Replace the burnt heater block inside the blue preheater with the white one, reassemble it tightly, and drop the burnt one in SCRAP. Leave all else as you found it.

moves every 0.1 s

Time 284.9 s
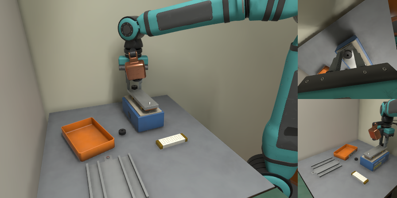C525 R486575439500600500600500496036

R501499499500575500500
R501499500500575501500
R501499500500576501500
R501498499500576501500
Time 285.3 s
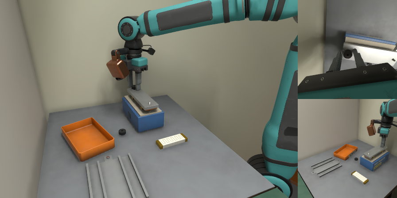C525 R486575439500600500566500425036

R501499499500576500500
R501499499500575500500
R501499500500571500500
R501499500500553500500
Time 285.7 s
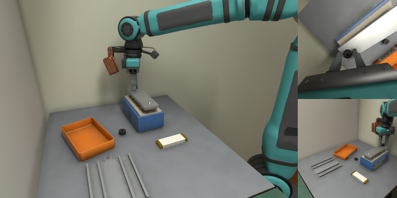C525 R486575439500600500500500400036

hold
hold
hold
hold
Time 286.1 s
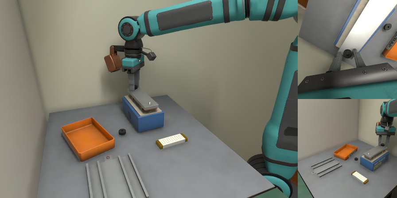C525 R486575439500600500464500407036

hold
R501498499500497500485
R501498499500491500500
R501498499500472500500
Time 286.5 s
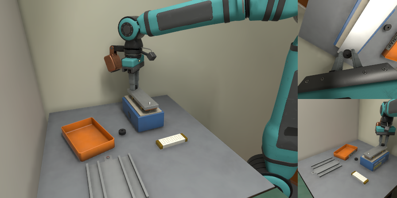C525 R486575439500600500467500406025

R501498499500452500500
R501498499500436500495
R501498499500428500500
R501498499500426500500
